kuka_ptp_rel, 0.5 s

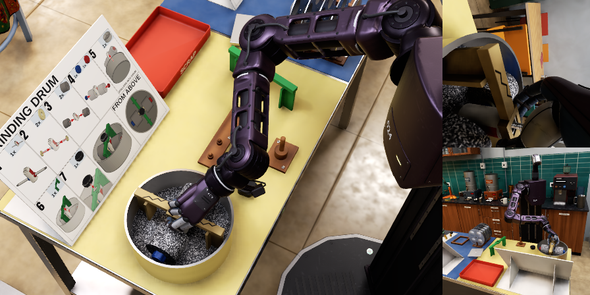R joints 55 33 -90 111 5 -66 25, 504 -36 965, 53 -36 -77, 56 83 0, 39, tips 13 13 105, 20 66 106, 5 64 105, -8 34 55, -17 33 50. Torso joints 800. Base. Camera 468 514 2060, -5 -54 -84, -99 11 -1

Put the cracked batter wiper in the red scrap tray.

PTP_REL {A1 0.33, A2 0.11, A3 0.18, A4 0.61, A5 0.46, A6 -0.52, A7 -0.20}
GRIP(16.5)
SET_thumb({thumb_x 0.1, thumb_y 4.3, thumb_z -0.4})
SET_index({index_x 0.0, index_y -7.4, index_z 0.0})
SET_middle({middle_x 0.0, middle_y -3.3, middle_z -0.2})
